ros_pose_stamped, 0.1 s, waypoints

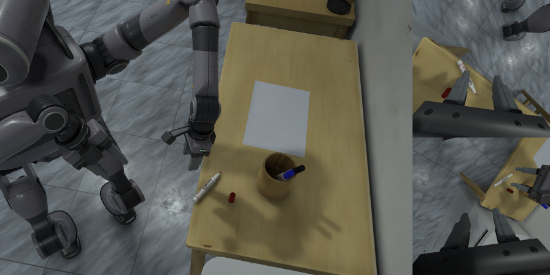R 357 100 272, 26 35 -90, -3 93 36, 44. L 375 309 133, -1 -17 -99, -95 32 -4, 44. Camera 792 10 1014, -43 35 -83, 57 82 6
right_pose: {position: {x: 0.3574, y: 0.1000, z: 0.2716}, orientation: {x: 0.012, y: 0.975, z: 0.181, w: 0.132}}
right_gripper: {position: 0.0441}
left_pose: {position: {x: 0.3752, y: 0.3090, z: 0.1328}, orientation: {x: 0.579, y: -0.811, z: 0.064, w: 0.053}}
left_gripper: {position: 0.0441}

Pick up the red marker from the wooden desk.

right_pose: {position: {x: 0.3634, y: 0.1104, z: 0.2726}, orientation: {x: 0.015, y: 0.960, z: 0.223, w: 0.167}}
left_pose: {position: {x: 0.4044, y: 0.3096, z: 0.1034}, orientation: {x: 0.695, y: -0.712, z: 0.077, w: 0.061}}
